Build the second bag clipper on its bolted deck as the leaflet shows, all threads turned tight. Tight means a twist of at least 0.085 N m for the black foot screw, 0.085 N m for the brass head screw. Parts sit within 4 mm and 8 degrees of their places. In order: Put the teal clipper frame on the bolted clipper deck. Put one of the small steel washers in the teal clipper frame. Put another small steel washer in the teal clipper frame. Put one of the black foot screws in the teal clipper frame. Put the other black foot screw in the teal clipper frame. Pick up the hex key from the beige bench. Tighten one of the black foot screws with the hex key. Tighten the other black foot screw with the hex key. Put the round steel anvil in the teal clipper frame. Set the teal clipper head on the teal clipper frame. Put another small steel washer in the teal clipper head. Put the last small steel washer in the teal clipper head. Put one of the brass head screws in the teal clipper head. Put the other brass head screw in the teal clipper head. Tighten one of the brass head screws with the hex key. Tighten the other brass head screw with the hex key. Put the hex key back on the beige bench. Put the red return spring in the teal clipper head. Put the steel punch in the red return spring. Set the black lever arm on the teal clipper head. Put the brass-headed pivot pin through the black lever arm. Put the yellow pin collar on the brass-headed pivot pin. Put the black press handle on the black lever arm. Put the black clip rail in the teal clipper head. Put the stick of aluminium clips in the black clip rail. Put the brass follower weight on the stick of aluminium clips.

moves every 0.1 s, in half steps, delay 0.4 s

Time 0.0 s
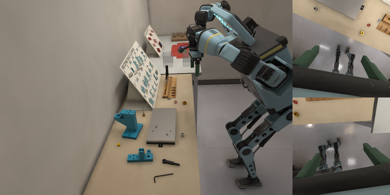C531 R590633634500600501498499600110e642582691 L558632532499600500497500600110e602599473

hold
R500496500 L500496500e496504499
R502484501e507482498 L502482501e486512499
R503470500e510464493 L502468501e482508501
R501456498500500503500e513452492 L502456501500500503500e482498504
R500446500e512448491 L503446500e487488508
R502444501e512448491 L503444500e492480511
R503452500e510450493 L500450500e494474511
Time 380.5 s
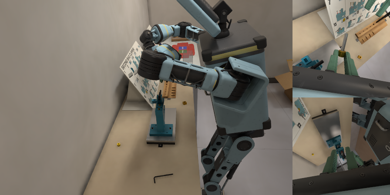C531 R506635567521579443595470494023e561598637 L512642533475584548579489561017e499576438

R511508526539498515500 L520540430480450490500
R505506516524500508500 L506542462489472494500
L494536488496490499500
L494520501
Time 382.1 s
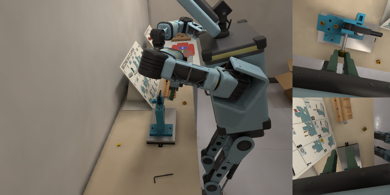C531 R511641579500600500599500484023e562591636 L519655502480598505515498599017e500574434

L489500502
L490500500
L494500501
hold
hold
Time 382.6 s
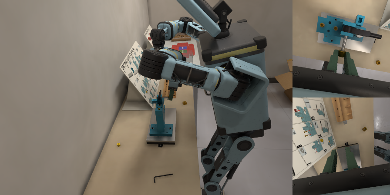C531 R511641579500600500599500484023e562591636 L518654502480598505516498599017e500574434

L494500501
L489500502
L483500502
L480500503e502496497
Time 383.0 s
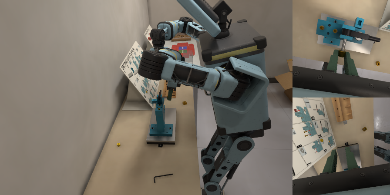C531 R511641579500600500599500483023e562591636 L517654503480598505515498599017e500574433

L478500503
L478498503
L483500502
L489500502
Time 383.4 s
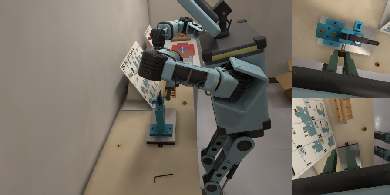C531 R511641579500600500599500483023e562591636 L514654503480598505515498599017e499575432

hold
L497500500
hold
hold
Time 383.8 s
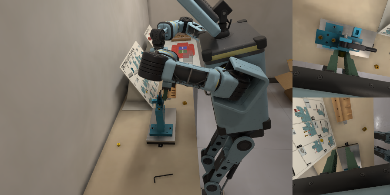C531 R511641579500600500599500483023e562591636 L510654503480598505516498599017e500575432

L498500499500500500513
hold
L500500500
hold
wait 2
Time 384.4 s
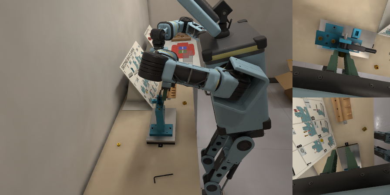C531 R511641579500600500599500484023e562591636 L509654504480598505516498599017e500575431

L500484500
L500468500
L494456498
L486454495502496501500
L459464484516476502500
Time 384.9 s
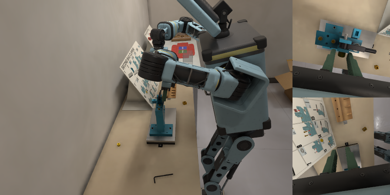C531 R511641579500600500599500483023e562591636 L509654503480598505516498599030e500575431

L433482472532454501500
L415506463542442497500e511536393
L411524462546438495504
L418544465544440491500
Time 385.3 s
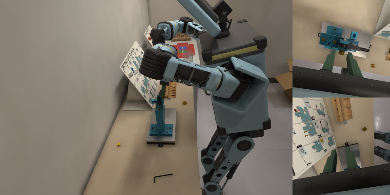C531 R511641579500600500599500484023e562591636 L507645503479598506512496599030e501571428

L426560472544442488500
L429568474546444485500
L431570472546446482500
L431570472547448478500
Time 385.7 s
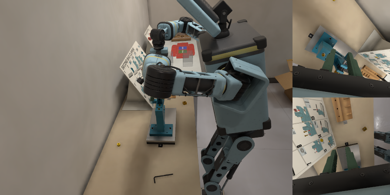C531 R511641579500600500599500484023e562591636 L491646496475594524475470592030e504578407

L432570474548450476500e523568457
L432570474548452474500
L432570474547454468500
L431568472548456466500
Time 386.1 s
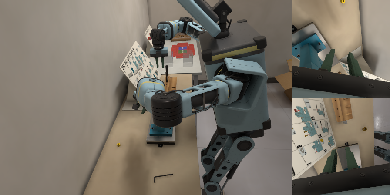C531 R511641579500600500599500483023e562591636 L475660489471585543438449559034e507596392

L431566472548458464500e518580493
L435562473544464465500e523600500
L441558475541468466500e524604508
L447556480539472469500
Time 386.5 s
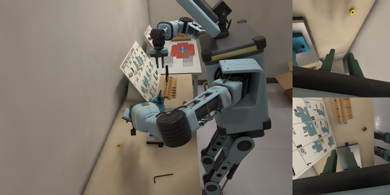C531 R511641579500600500599500483023e562591636 L459677482469571563411454508034e512610385

L451556488535476471500
L461552498526484479500
L479544511513492490500
L492528514
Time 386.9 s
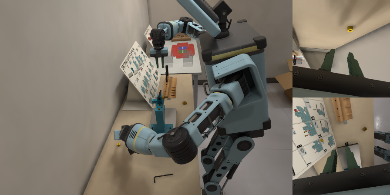C531 R511641579500600500599500484023e562591636 L445690475468558575405482473034e516629385

L497510508
hold
hold
hold
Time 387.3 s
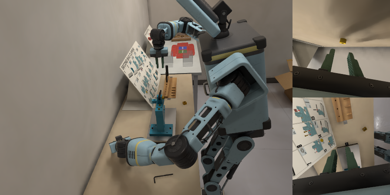C531 R511641579500600500599500483023e562591636 L439701475467550580407499462034e517645392

L497518510
L495534519
L497534520
L495522514
L498512506
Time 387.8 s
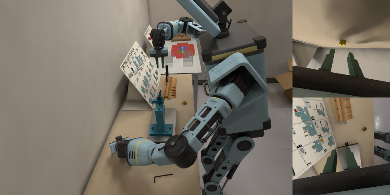C531 R511641579500600500599500483023e562591636 L438702475467550580407499462034e517646393

L500506503
hold
L500500500500500500466
hold
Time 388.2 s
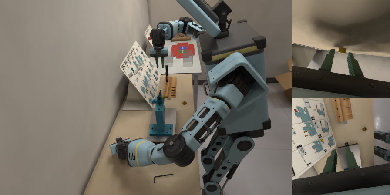C531 R511641579500600500599500483023e562591636 L437708479467550580407499462034e516650399

hold
hold
hold
hold
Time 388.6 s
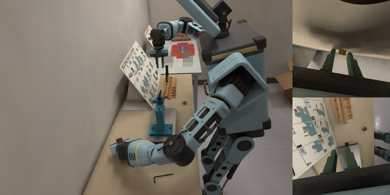C531 R511641579500600500599500484023e562591636 L437709479467550580407499462023e516650399

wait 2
R503504477499486502477 L500484500
R506506449496470502500e475490486 L502466501501500498500
R508508420495454504500e458486476 L510452507498500489500
R507510402496444505500 L523448515495500476500
R508510400496442505500 L539442525492500461500
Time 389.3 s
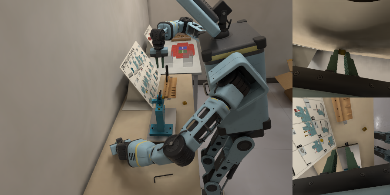C531 R511641579500600500599500484023e562591636 L437708479467550580407499462017e516650399

R509512406495444506500 L555446530487498448500
R508512403495444506500 L565440537482494438500e457398510
R509512396495440506500 L571434539475490433500
R510510392494438508500e434494432 L574430538471488433500
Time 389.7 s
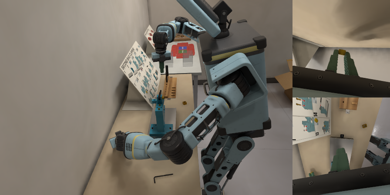C531 R513643561497600497598503520000e553589631 L441698482472555579408509462017e514642395

R509512389496436509500e436494426 L575430537465486433500
R508512390497436510500 L574426538461484435500
R510510392496438512500 L574424538459482439500
R510512394496440512500 L575426540455482443500
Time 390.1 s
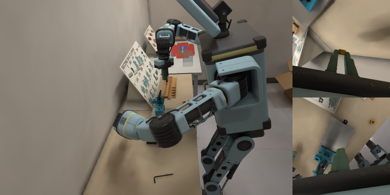C531 R515645539495600492580509560000e539589620 L454684490497571570423543453017e505621396

R507512398498440513500 L574424538453482446500
R499518422498454509500 L574424538450482450500
R489524462499478504500e484510465 L572430534447482454500
R486522492499494502500 L561456526460488467500
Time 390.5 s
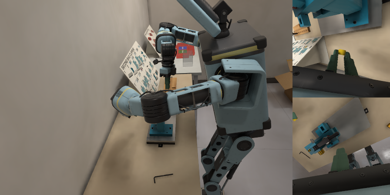C531 R517648519492599488548514587000e525588602 L468671497522582553451556434017e499604408

R493510500 L546492512481494485500
L527510501
hold
R500500500
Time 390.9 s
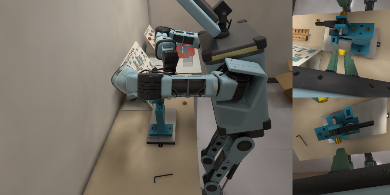C531 R516652502490598485516517597000e518591587 L486654506550583526484538409017e495591425

hold
hold
hold
R494500501 L506500499
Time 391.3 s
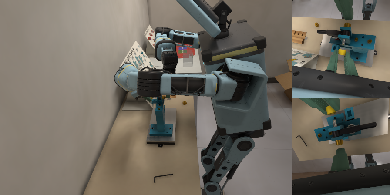C531 R516653502490598484516517597000e518592587 L491655506552582523487534407017e495590428

R489500502 L508500499502500501500
R486500502 L511500498
R488500503 L510500497
R492500501 L506500499
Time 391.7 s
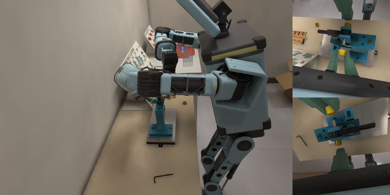C531 R516653503490598484516517597000e518592587 L491655507552582523486535407017e495590428

hold
hold
hold
hold
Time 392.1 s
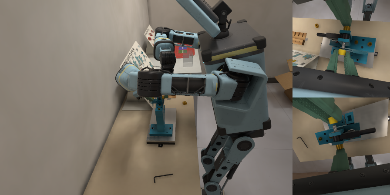C531 R513653503491598484516517597000e518592588 L493655506552582523486535407017e496590426

L503500500
L507500498
L507500498e503490500
L508502499
R496500502
hold
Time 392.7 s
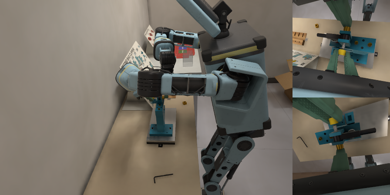C531 R513653503491598484516517597000e518592588 L493655506552582523486535407017e496590426

hold
hold
L503500500
L508500499
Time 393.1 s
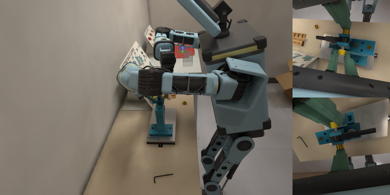C531 R513653503491598484516517597000e518592588 L495655506552582523486535407017e496588426

L511500498
L511500498
hold
hold
L503500500500500500513
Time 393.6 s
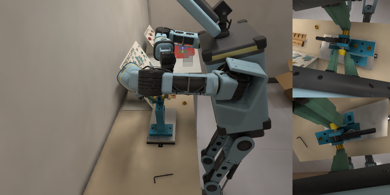C531 R513653503491598484516517597000e518592588 L496655506552582523486535407017e496588425

hold
L500500500
hold
hold
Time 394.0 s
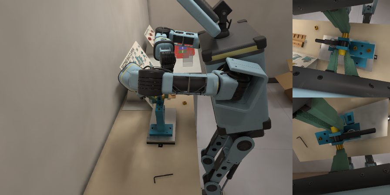C531 R513653503491598484516517597000e518592588 L497655506552582524486535407017e496588425

hold
hold
hold
hold
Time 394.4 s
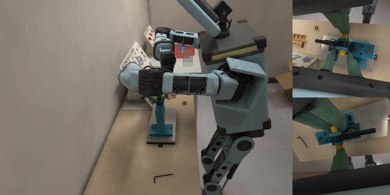C531 R513653503491598484516517597000e518592588 L497655506551582524486535407030e496588424

hold
hold
hold
hold
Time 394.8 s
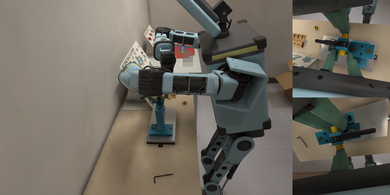C531 R513653503491598484516517597000e518592588 L497655506551582524486535407030e496588424

hold
hold
R510492497 L488490499
R524484498500502500500 L476480495
